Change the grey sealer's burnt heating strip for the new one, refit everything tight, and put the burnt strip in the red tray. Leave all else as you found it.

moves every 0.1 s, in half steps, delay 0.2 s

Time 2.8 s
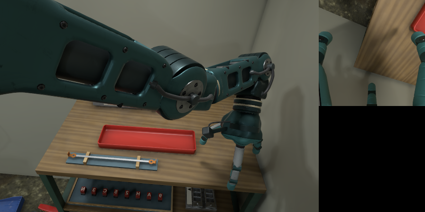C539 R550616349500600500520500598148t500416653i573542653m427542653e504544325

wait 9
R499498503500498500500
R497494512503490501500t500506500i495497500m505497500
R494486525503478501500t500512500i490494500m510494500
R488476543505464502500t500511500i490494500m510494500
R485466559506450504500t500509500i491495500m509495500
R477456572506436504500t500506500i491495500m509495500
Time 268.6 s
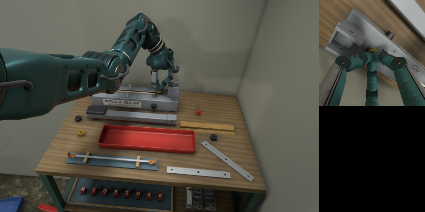C539 R503619434501600501401501485000t500492653i506503652m494504653e468568369

R501512497498422501500
R501492497498476501500
R502488499498542501500
R498488501502592499500
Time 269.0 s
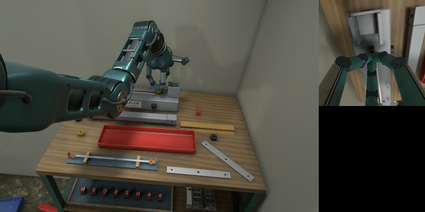C539 R503619434500600501436501423000t500492653i506503653m494504653e470578361

R497494499502618499500
R498500501502616499500
R502522504501574497500
R502542504499520498500
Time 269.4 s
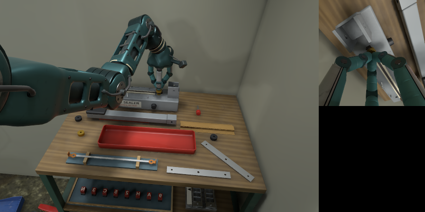C539 R503617433500600500406500466000t500492653i506504653m494504653e468573366

R500534500500454500500
R499536498499406503500
R499536498496380502500
R499530498496382500500
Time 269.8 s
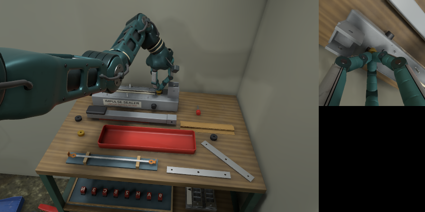C539 R503619434501600501401501485000t500492653i506503652m494503653e468568368

R501512497497422499500
R502492499498476501500
R502488499498542501500
R500490500500592500500
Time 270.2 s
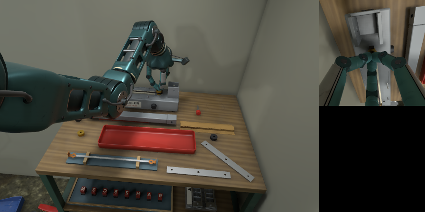C539 R503619434501600501436501423000t500492653i506503653m494504653e470579361

R497494499502618499500
R498500501504616498500
R501522502501574497500
R502540504499520498500
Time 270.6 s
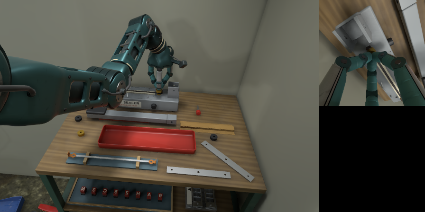C539 R503617433500600499406499466000t500492653i506504653m494504653e468572366

R501534502500456500500
R500536500499406503500
R500536500496380502500
R500530500496382500500
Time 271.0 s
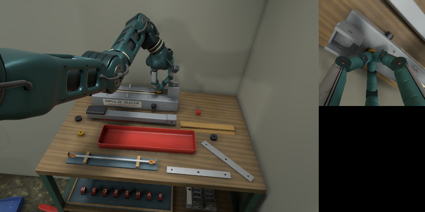C539 R503619434501600501401501485000t500492653i506504652m494503653e468568368

R500512500497422499500
R502492499500476500500
R500488500501542502500
R500490500501592502500
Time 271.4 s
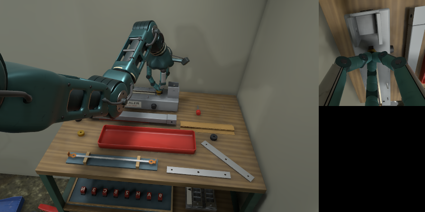C539 R503619434501600500436501423000t500492653i506503653m494504653e470578361

R498494501500616500500
R499500503501614497500
R501520502501576497500
R501540502501522497500
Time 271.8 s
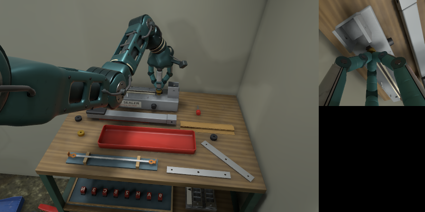C539 R503617434499600499406499465000t500492653i506504653m494504653e468573366

R500534500500456500500
R500536500499404503500
R500536500496380502500
R500530500496382500500
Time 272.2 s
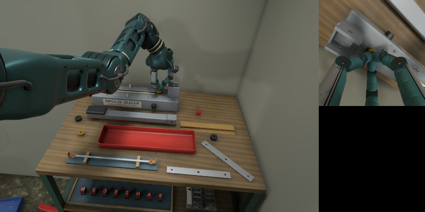C539 R503619434501600501401501486000t500492653i506504652m494503653e467569368

R502512499497422499500
R502492499500476500500
R502488499500542500500
R498490501500592500500
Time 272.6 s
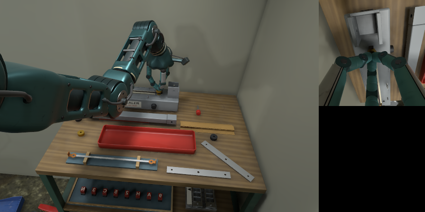C539 R503619434501600500436501423000t500492653i506503653m494504653e470578361

R498494501500616500500
R498496501502616499500
R501498502501574497500
R502500504501530497500
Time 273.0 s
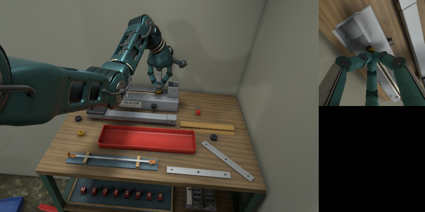C539 R503617434500600499406499466000t500492653i506504653m494504653e468572366

hold
Rt500504498i494496497m506497497
R499502498
R500524500
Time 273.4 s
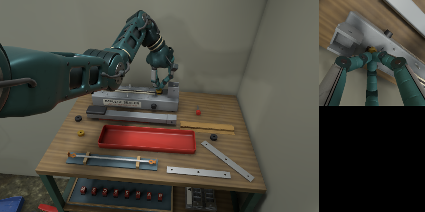C539 R503617434501600500400501499000t500492653i506504653m494504653e467566370

R500542500501490502500
R500536500499450503500t500504498m505497497
R499536498498406501500t500505497i492496496m507496496
R500536500496382500500t500506497i491495496m508495496
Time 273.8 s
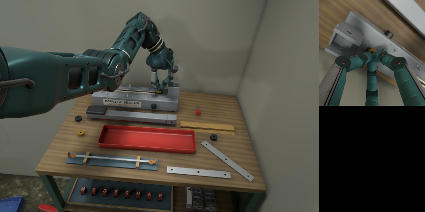C539 R503619434501600501400501496000t500492653i506504653m494504653e468566370

R500530500496384500500t500507497
R502510499497424499500i491495496m508495496
R502492499498476501500
R502488499498542501500
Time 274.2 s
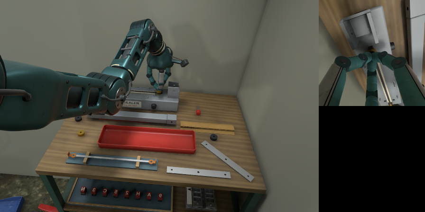C539 R503619434501600501428501430000t500492652i506503652m494504652e470577362

R499490498501594502500
R496494500502618499500
R498500501501616497500
R501520502501574497500
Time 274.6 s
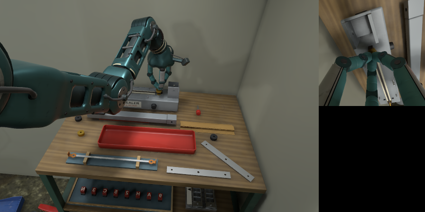C539 R503617434499600499416499446000t500492653i506504653m493504653e469576363

R501540502500522500500
R501536502500456500500
R500536500498404501500
R500536500496380502500
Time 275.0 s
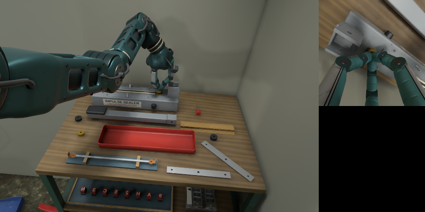C539 R503619434501600501400501496000t500492653i506503653m494504653e468566370

R500532500496382500500
R500512500497422499500
R502492499498476501500
R500488500499542503500
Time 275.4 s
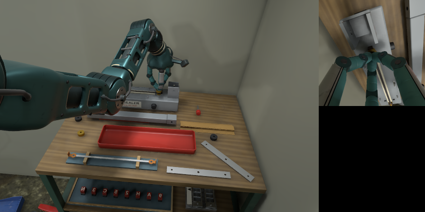C539 R503619434501600501428501430000t500492653i506503653m494504653e470577362

R500490500502592499500
R497494499502618499500
R498500501502616499500
R502520504501574497500
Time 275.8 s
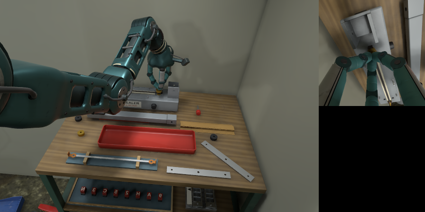C539 R503618434500600499416499446000t500492653i506504653m493504653e469576363

R502540504499520498500
R500534500500456500500
R499536498499406503500
R499536498496380502500
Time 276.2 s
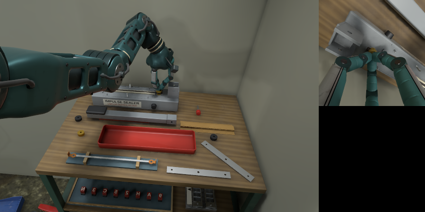C539 R503619434501600500400501496000t500492653i506503653m494504653e468566370

R499532498496382500500
R499512498497424499500
R502492499498476501500
R502488499498540501500
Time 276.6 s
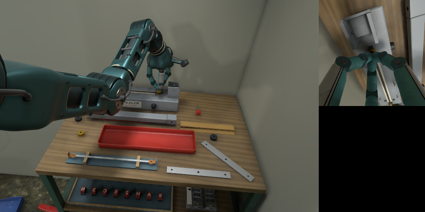C539 R503619434501600501428501430000t500492653i506503653m494504653e469578361

R500490500500592500500
R496494500502618499500
R498500501504616498500
R501522502501574497500
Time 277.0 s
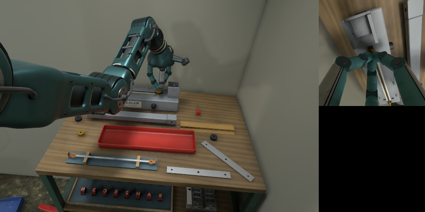C539 R503617434500600499416499446000t500492653i506504653m493504653e469576363

R502540504499520498500
R501534502500456500500
R500536500499406503500t500504498i494496497m505497497
R500536500496380502500t500506497i491495496m508495496
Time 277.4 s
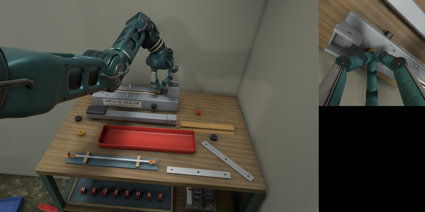C539 R503619434501600500400501496000t500492653i506503653m494504653e467566370

R500532500496382500500
R502512499498424501500
R502492499498476501500
R500488500500542500500
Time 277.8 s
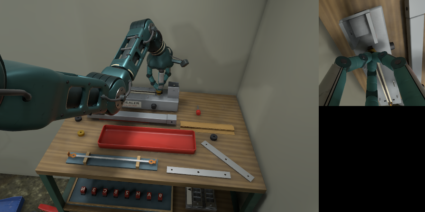C539 R503619434501600500428501431000t500492652i506503653m494504652e469577362

R499490503502592499500i491495495m509495495
R497494499502618499500
R498500501502614499500
R502522504502574499500
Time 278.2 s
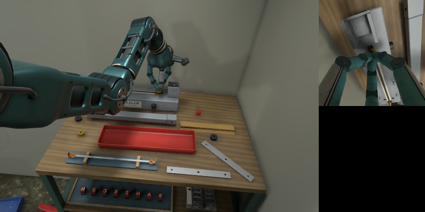C539 R503617434500600499416500446000t500492653i506503654m493504653e469576363

R503540503499520498500
R500536500500456500500t500504498i494497497m506497497
R500536500498406501500m505497497
R502536499496380502500t500507497i491495496m508495496
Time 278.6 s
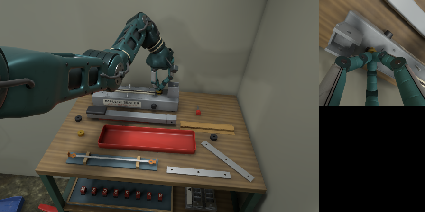C539 R503618434501600501400501496000t500492653i506503653m494504653e468566370

R502532499496382500500
R502512499497424499500
R502492499498476501500
R502488499501540502500i491495495
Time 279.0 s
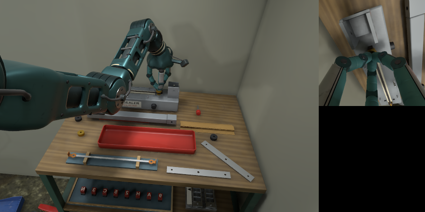C539 R503618434501600501428501431000t500492653i506503653m494504653e470577362

R500490500502592499500m509495495
R497496499502616499500
R498500501502614499500
R501520502502574499500
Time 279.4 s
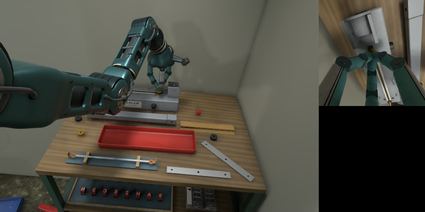C539 R503617434500600499416499446000t500492653i506503653m493504653e469576363

R502540504499522498500
R501536502500456500500t500504498i494496497m506497497
R499536498498406501500t500507496i491495495m508495495
R499536498496380500500t500507497
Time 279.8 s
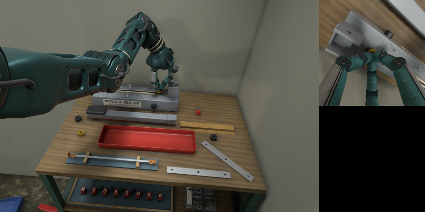C539 R503618434501600501400501496000t500492653i506503653m494503653e468566370

R501532497496382500500
R501510497498422501500
R501492497498468501500t500506497
R502488499
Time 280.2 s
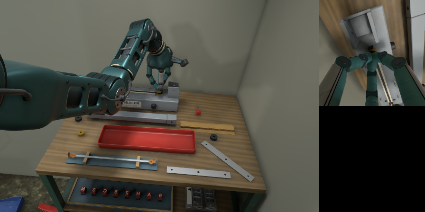C539 R503619434501600501428501431000t500493652i506503652m494504652e469578362

hold
hold
hold
R500498500500498500500
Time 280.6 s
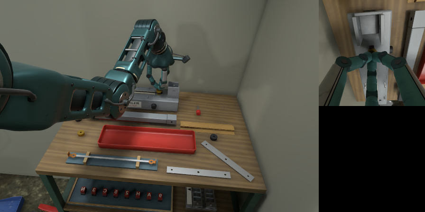C539 R503617434500600500438500422000t500492653i506504653m493504653e470579360

R501500502
Rt500505497i493496496m507496496
R500496500t500497499i500500498m500500498
R500494500500498500500t500489499i509505499m491505499
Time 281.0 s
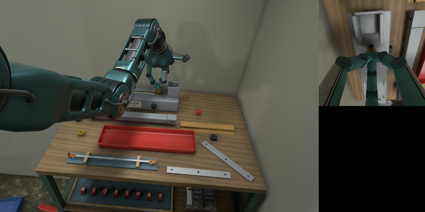C539 R503617434500600500439500421000t500492653i506504653m493504653e470579360

R500496500t500487500i512507500m489507500
hold
hold
Rt500499500
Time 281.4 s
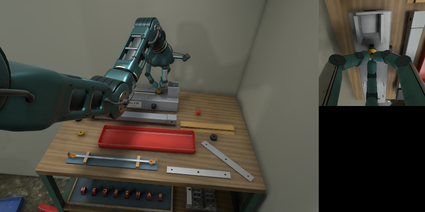C539 R503616434500600500439500420014t500483652i512507652m487507652e471578361

R500506500
R500518500
R500526500
R500526500
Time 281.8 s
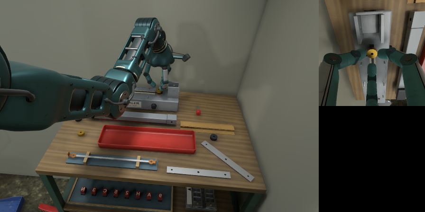C539 R503616434500600500439500420026t500479652i518511653m482510653e471578361

R500520500
hold
hold
hold
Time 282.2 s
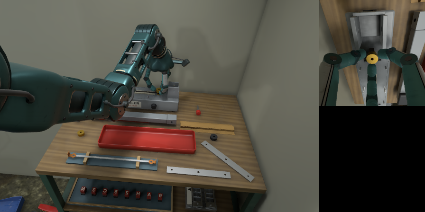C539 R503621434500600500439500420026t500479652i518511653m482510653e470579360

Rt500505500i495497500m505497500
hold
Rt500505500i495497500
Rt500501500i497499499m502499499
Rt500504498i493496496m506496496
